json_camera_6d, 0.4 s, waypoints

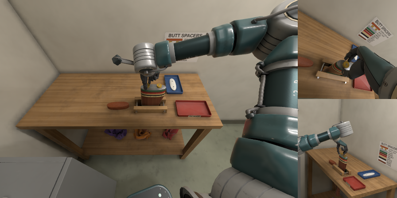R -10 -71 551, -2 65 76, 19 -74 64, 33, tips 15 23 124, 24 71 125, 6 70 125, -10 40 63, -22 39 58. Base. Head -18 48. Camera 1365, 1 -66 -75
{"arm": {"position": [-0.010, -0.071, 0.551], "rotation": [-0.981, -0.160, 0.110, 0.192, -0.740, 0.644], "gripper": 0.033, "thumb": [0.015, 0.023, 0.124], "index": [0.024, 0.071, 0.125], "middle": [0.006, 0.070, 0.125], "ring": [-0.010, 0.040, 0.063], "little": [-0.022, 0.039, 0.058]}, "base": [0.000, 0.000, 0.000], "head": [-0.308, 0.838]}

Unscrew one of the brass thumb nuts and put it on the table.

{"arm": {"position": [-0.010, -0.070, 0.553], "rotation": [-0.465, -0.672, 0.576, 0.885, -0.336, 0.322], "gripper": 0.033, "thumb": [0.015, 0.023, 0.124], "index": [0.024, 0.071, 0.125], "middle": [0.006, 0.071, 0.124], "ring": [-0.010, 0.040, 0.066], "little": [-0.021, 0.039, 0.059]}, "base": [0.000, 0.000, 0.000], "head": [-0.306, 0.837]}
